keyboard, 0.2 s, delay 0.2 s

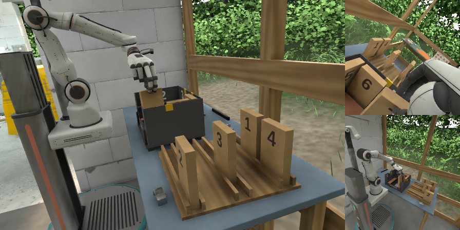R -130 200 1008, 8 97 -22, 43 -23 -87, 24, tips 22 43 176, 33 89 178, 9 88 178, -14 60 79, -31 59 72. Base. Camera 475, -4 32 95, 99 11 0

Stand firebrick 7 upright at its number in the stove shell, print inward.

> d1 f1 s11 e2 x15
